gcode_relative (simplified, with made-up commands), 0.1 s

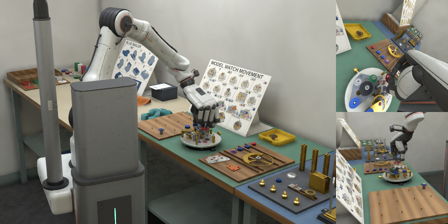R 171 -523 96, 0 0 -100, -89 -47 0, 0, tips 24 52 155, 26 78 157, 10 64 89, -15 61 79, -32 60 72. Base. Camera -1591 372 872, 87 -36 -34, -38 -92 0

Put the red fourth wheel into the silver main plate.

G91 G1 X-0.3 Y-0.9 Z-1.0 A0.0 B0.0 C0.0 S0.2
